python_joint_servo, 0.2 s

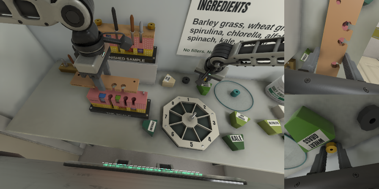R joints 93 39 -126 91 -115 54 -88, 528 -262 19, 33 -17 -93, 44 90 -1, 23. L joints 105 45 -106 124 95 -80 -16, 355 151 170, 1 1 -100, -100 5 -1, 51. Torso joints 421. Base. Head 5 57. Camera 110 6 480, 54 5 -84, 9 -100 0
right.servo_j([1.616, 0.685, -2.192, 1.585, -2.005, 0.948, -1.534])
right.gripper.move(0.023)
left.servo_j([1.836, 0.793, -1.851, 2.160, 1.666, -1.400, -0.288])
left.gripper.move(0.051)
torso.move(0.421)
base.move(0.000, 0.000, 0.000)
head.move(0.088, 0.996)

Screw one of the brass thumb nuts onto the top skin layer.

right.servo_j([1.614, 0.684, -2.192, 1.584, -2.005, 0.946, -1.534])
right.gripper.move(0.000)
left.servo_j([1.806, 0.704, -1.853, 2.148, 1.649, -1.365, -0.215])
left.gripper.move(0.041)
